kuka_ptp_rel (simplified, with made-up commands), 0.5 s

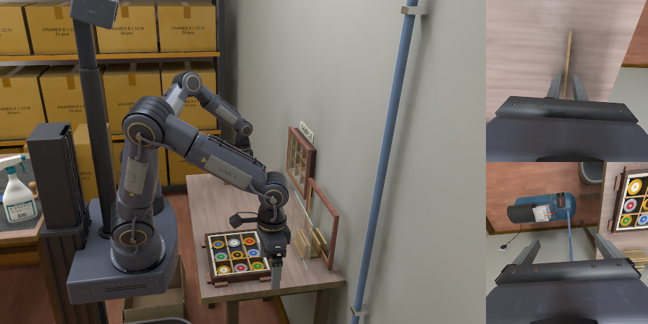R joints -3 12 -25 101 -15 61 -14, 399 -379 202, 0 0 -100, 0 100 0, 110. L joints 28 39 1 85 -24 49 -15, 482 432 47, 0 0 -100, 5 100 0, 23. Torso joints 515. Base. Camera 179 -1153 876, 17 89 -43, 98 -18 1

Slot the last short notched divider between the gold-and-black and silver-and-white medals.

L: PTP_REL {A1 -0.17, A2 -0.07, A3 -0.03, A4 0.22, A5 -0.04, A6 -0.09, A7 0.22}
